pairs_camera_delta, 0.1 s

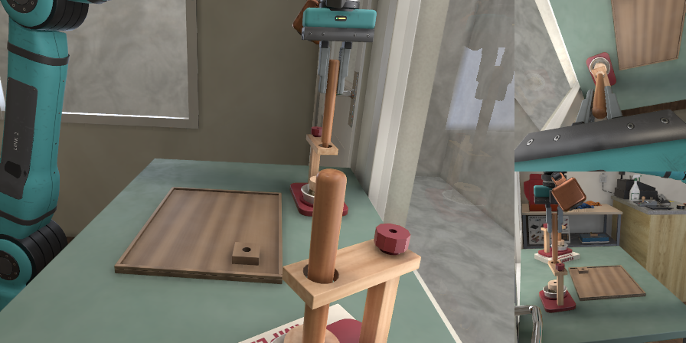R 128 -148 628, -3 94 34, -100 -4 2, 18. Camera 299, 4 -94 -34

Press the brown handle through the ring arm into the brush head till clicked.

position x=-2 y=+38 z=+13 grip=-9
